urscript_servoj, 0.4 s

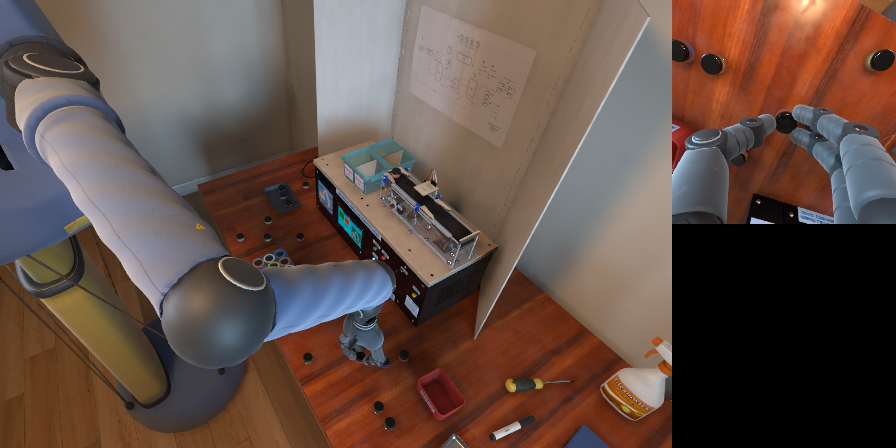R joints 65 87 -106 101 -49 -10 -2, 445 -721 78, 1 -1 -100, -23 97 -1, 18, tips 0 -21 176, 15 19 178, -15 19 178. Torso joints 899. Base. Camera 91 -1060 1077, 43 56 -71, 80 -60 1
servoj([1.1355, 1.5193, -1.8500, 1.7692, -0.8611, -0.1698, -0.0347])
rq_move(225)
set_thumb([0.000, -0.021, 0.176])
set_index([0.015, 0.019, 0.178])
set_middle([-0.015, 0.019, 0.178])
set_torso([0.899])
set_base([0.000, 0.000, 0.0000])

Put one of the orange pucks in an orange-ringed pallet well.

servoj([1.1913, 1.4815, -1.9295, 1.9361, -0.8719, -0.2854, -0.0261])
rq_move(249)
set_thumb([0.000, -0.016, 0.174])
set_index([0.015, 0.014, 0.176])
set_middle([-0.015, 0.014, 0.176])
set_torso([0.898])
set_base([0.000, 0.000, 0.0001])
